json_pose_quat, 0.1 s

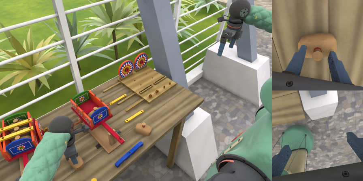R 450 -438 302, 0 0 -100, 0 -100 0, 110. L 613 429 41, 0 0 -100, -96 28 0, 44. Base. Camera 103 526 833, 54 -50 -67, -68 -73 0
{"right": {"position": [0.450, -0.438, 0.302], "rotation": [0.000, 1.000, 0.000, -0.001], "gripper": 0.110}, "left": {"position": [0.613, 0.429, 0.041], "rotation": [0.001, -0.598, 0.802, 0.002], "gripper": 0.044}, "base": [0.000, 0.000, 0.000]}

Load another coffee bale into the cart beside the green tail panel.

{"left": {"position": [0.614, 0.429, 0.041], "gripper": 0.004}}
